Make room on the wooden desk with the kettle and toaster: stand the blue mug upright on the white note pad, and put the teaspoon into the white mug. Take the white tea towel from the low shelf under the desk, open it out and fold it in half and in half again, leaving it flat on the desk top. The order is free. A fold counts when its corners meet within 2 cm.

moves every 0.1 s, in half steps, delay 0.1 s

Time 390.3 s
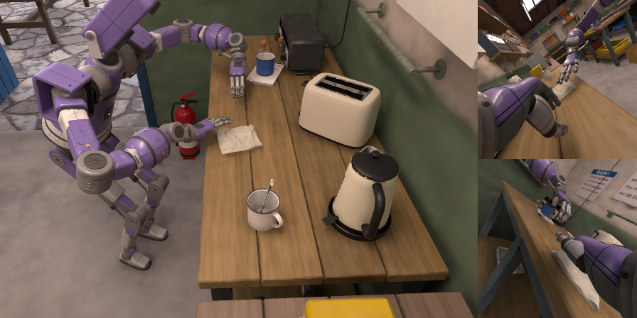C542 R468709512529592525561462569030t555604574i527644597m504654601r482645597e398663422 L492693570500594466501534594040t515481625i521426625m504425625r488425621e433656648

R502468500499498508500
R500486500
hold
hold
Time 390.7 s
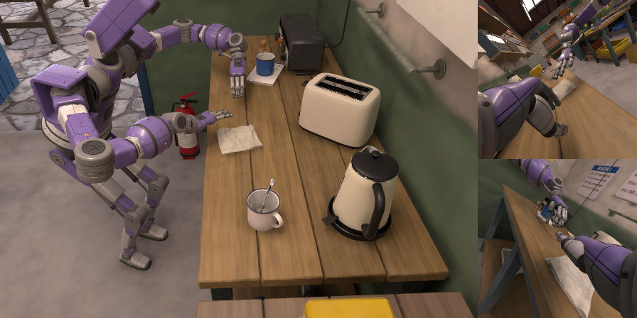C542 R468702512523594525562466570030t555604574i527644597m504654601r482645597e400654422 L492693570500594466501534594040t515481625i521426625m504425625r488425621e433656648

hold
R502502506504500496500
R503508514509500493500
R504516528517500485500
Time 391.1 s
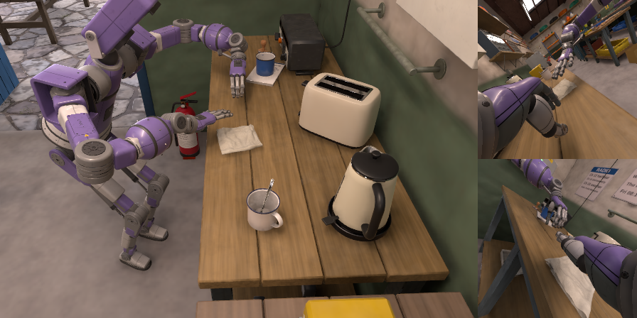C542 R468702513525593527562463570030t555604574i527644597m504654601r482645597e400655422 L492693570500594466501534594040t515481625i521426625m504425625r488425621e433656648

R505520539524498480500
R504524544528498478500
R504524546528500476500
R504524546528500476500
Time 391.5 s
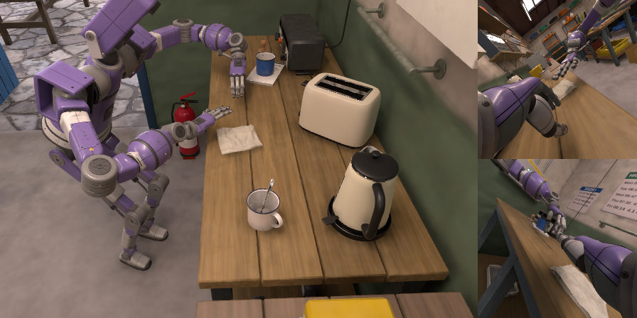C542 R470706522536583542555444562030t555604574i527644597m504654601r482645597e398670424 L492693570500594466501534594040t515481625i521426625m504425625r488425621e433656648

R505524543526500476500
R503520532522500482500
R502514520513502489500
R501506510506502494500
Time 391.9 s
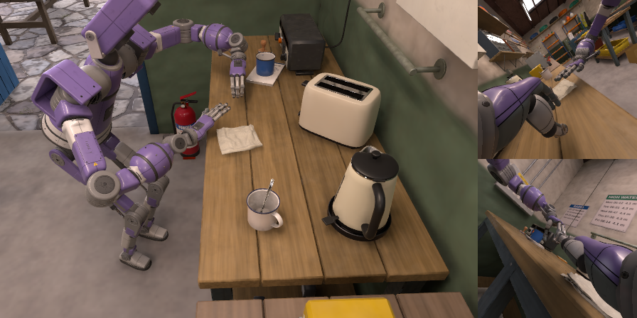C542 R471709530548569555546427552030t555604574i527644597m504654601r482645597e392691432 L492693570500594466501534594040t515481625i521426625m504425625r488425621e433656648

R500502504
hold
hold
R500490498 L500496502500498500500t500503500i500497500m500498500r500497500
R500480496498500502500 L500490502500496500500t500508500i500492500m500492500r500492500
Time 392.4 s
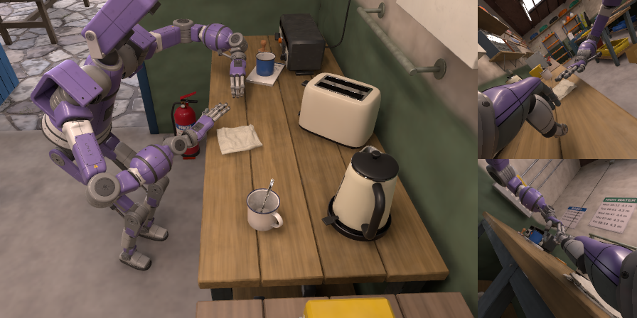C542 R471710531549567555545426550030t555604574i527644597m504654601r482645597e391695434 L492693570500594466501534594040t515481625i521426625m504425625r488425621e433656648

R501462492496502504500 L500478504500492500500t500513500i500487500m500487500r500486500
R499448486494504506500 L500470506500488500500t500517500i500484500m500483500r500484500
R498434476491506507500 L495462512500486500500t500518500i500483500m500482500r500482500
R495430465489508509500 L491458513500482500500t500517499i500483500m500482500r500483500
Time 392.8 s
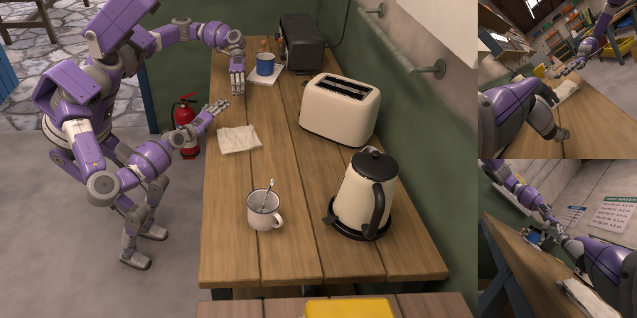C542 R471701529548570552548429552030t555604574i527644597m504654601r482645597e393687430 L492688571502594466495534594071t515496625i521410625m504410626r487410622e430653650

R490434453489512513500e501422458 L483456515500478500500t500513498i500487499m500487500r500490500
R485442443487514515500 L472460518498476500500r500493500
R483442432487516515500 L460464521498472500500r500496500
R482446430487516515500 L454468524498470500500
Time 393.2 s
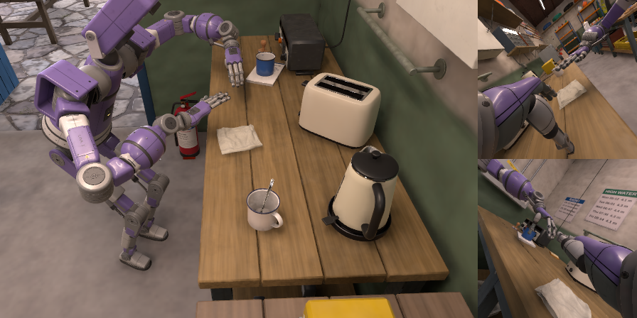C542 R469688518545579541559439553030t555604574i527644597m504654601r482645597e392671421 L487679575508594466480535591096t515511623i521394624m504395626r487395622e418644655

R482446428487516515500 L450470524498470500500
R484450430489516515500 L452470524496470500500e409452511
R485454437489514515500 L456474521496474500500e419462504
R486458445489512513500 L463478517498478500500e430470500
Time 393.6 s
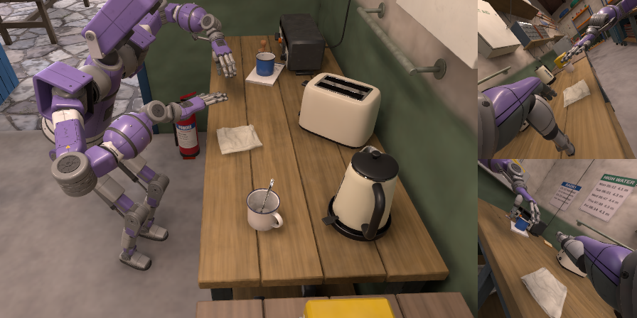C542 R465678503540587529571450550030t555604574i527644597m504654601r482645597e384657415 L478673580516593467460537584096t515512623i521394624m504394626r487393622e399634658

R489468459491510509500 L475484512500484500500
R494482473496506506500 L485490509500490500500
R499492488
hold
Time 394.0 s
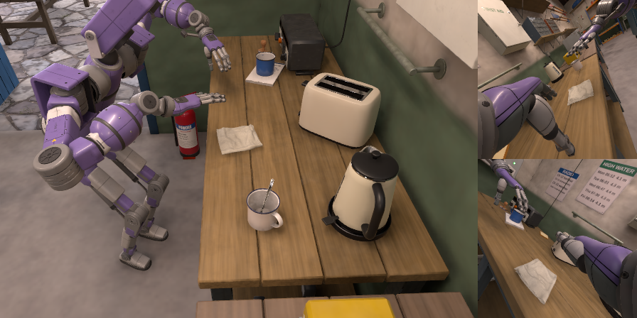C542 R462672495536590523577457548030t555604574i527644597m504654601r482645597e380652414 L473670583520593468452537579096t515512623i521394624m504394626r487393622e392630657

L500500500
hold
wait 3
Rt506497502i499497503m500499502
Rt521476515i497488512m500491509r501496504
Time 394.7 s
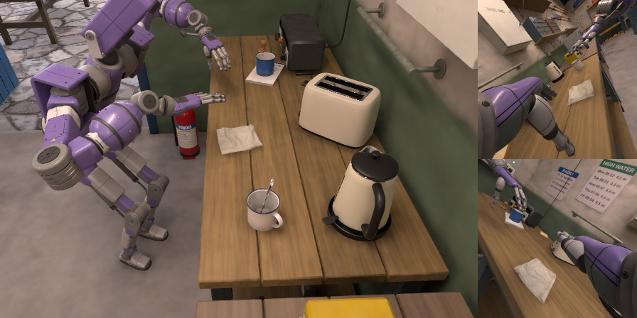C542 R462672495536590523577457548030t556603575i527643598m504654602r482645597e380652414 L473670583519593468452537579096t515512623i521394624m504394626r487393622e392630657

Rt519447533i496480518m500475518r502488512
Rt493419545i496472520m500467519r504479516
Rt448408536i497473516m500468513r504473517
Rt446432519m500478507r503481511
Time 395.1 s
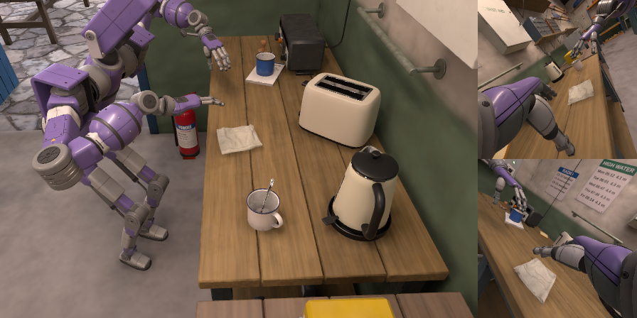C542 R462672495536590523577457548065t570542614i523618618m504626621r485629611e380652414 L473670583519593468452537579096t515512623i521394624m504394626r487393622e392630657

Rt461463503i499493503m500486503r502485507
Rt485484497r501489504
Rt491494498
Rr500496501
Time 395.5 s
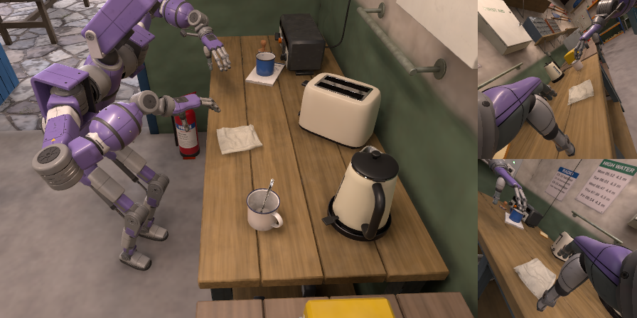C542 R462672495536590523577457548096t519489623i521605624m504607625r488608621e380652414 L473670583519593468452537579096t515512623i521394624m504394626r487393622e392630657

hold
hold
hold
hold
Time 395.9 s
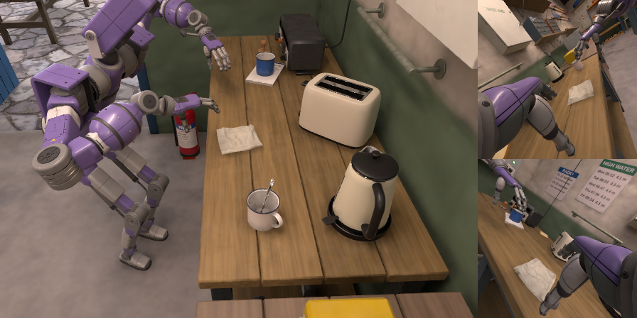C542 R462672495536590523577457548096t515488623i521605624m504607625r488607621e380652414 L473670583519593468452537579096t515512623i521394624m504394626r487393622e392630657

hold
hold
hold
hold
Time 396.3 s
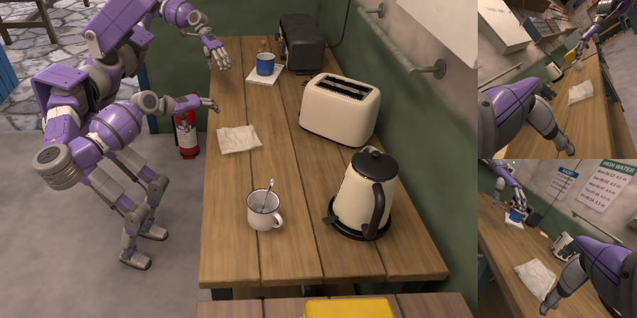C542 R462672495536590523577457548096t515488623i521605624m504607625r488607621e380652414 L473670583519593468452537579096t515512623i521394624m504394626r487393622e392630657

hold
hold
hold
hold
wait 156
done
